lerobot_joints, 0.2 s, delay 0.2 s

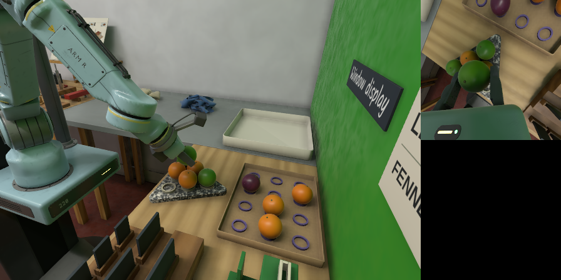R joints 26 25 24 117 -118 -29 -88, 568 35 122, 41 46 -79, 68 -73 -7, 51. Torso joints 474. Base. Camera 773 -408 426, -29 85 -45, 94 33 2
{"j1.pos": 25.6, "j2.pos": 25.5, "j3.pos": 23.6, "j4.pos": 117.4, "j5.pos": -118.1, "j6.pos": -29.2, "j7.pos": -87.6, "grip.pos": 71, "t1.pos": 474.4, "forward.pos": 0.0, "left.pos": 0.0, "turn_left.pos": 0.0}

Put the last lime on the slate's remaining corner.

{"j1.pos": 28.6, "j2.pos": 28.6, "j3.pos": 22.0, "j4.pos": 120.4, "j5.pos": -121.9, "j6.pos": -37.3, "j7.pos": -91.5, "grip.pos": 70, "t1.pos": 474.4, "forward.pos": 0.1, "left.pos": 0.0, "turn_left.pos": 0.0}
